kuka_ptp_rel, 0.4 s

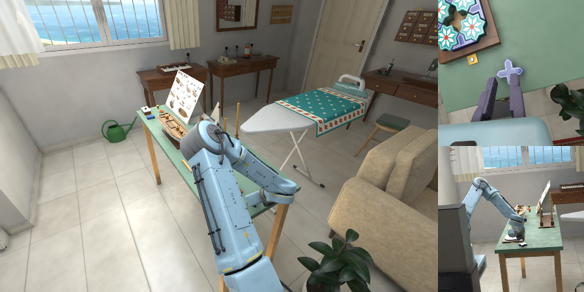R joints 4 60 -60 130 -38 -85 -110, 436 -296 54, 61 -6 -79, -9 -100 0, 23. Torso joints 518. Base. Camera 16 139 722, 70 -42 -58, -51 -86 0

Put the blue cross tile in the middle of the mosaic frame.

PTP_REL {A1 0.14, A2 0.20, A3 0.18, A4 -0.05, A5 0.22, A6 -0.07, A7 -0.13}
